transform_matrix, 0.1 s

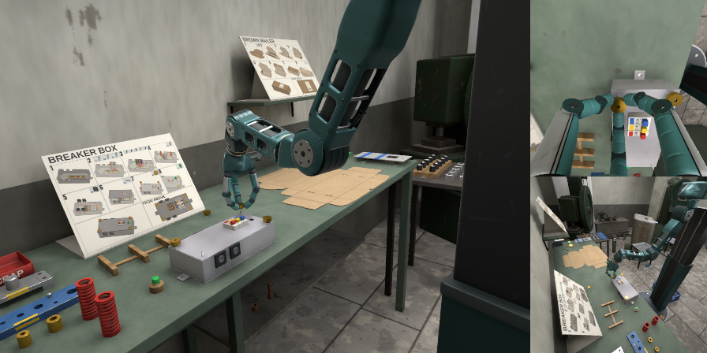R 568 -10 96, 0 0 -100, -96 28 0, 19, tips 0 -17 152, 15 9 152, -16 9 152. Base. Camera -240 487 433, 78 -57 -27, -60 -80 -6
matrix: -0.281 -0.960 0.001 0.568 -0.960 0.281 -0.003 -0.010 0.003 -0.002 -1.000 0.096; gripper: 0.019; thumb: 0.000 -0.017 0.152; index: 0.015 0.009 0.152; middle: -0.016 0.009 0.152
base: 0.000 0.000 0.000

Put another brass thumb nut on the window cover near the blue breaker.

matrix: -0.281 -0.960 0.003 0.568 -0.960 0.281 -0.003 -0.010 0.002 -0.004 -1.000 0.087; gripper: 0.004; thumb: 0.000 -0.009 0.149; index: 0.005 0.004 0.148; middle: -0.006 0.002 0.147
